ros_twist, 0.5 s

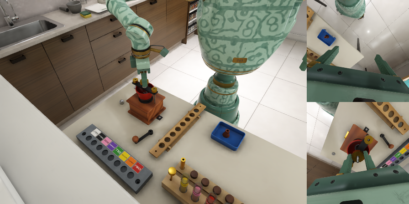R 311 -406 182, -2 0 -100, 97 25 -1, 34. L 361 181 308, 0 1 -100, 0 100 1, 110. Base. Camera 917 -272 654, -71 -12 -70, -13 99 -4

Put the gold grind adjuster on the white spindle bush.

right_twist: {linear: {x: -0.002, y: 0.001, z: 0.000}, angular: {x: 0.00, y: 0.00, z: -0.06}}
right_gripper: {position: 0.047}
left_twist: {linear: {x: 0.000, y: 0.000, z: 0.000}, angular: {x: 0.00, y: 0.00, z: 0.00}}
left_gripper: {position: 0.110}
cmd_vel: {linear: {x: 0.000, y: 0.000}, angular: {z: 0.002}}
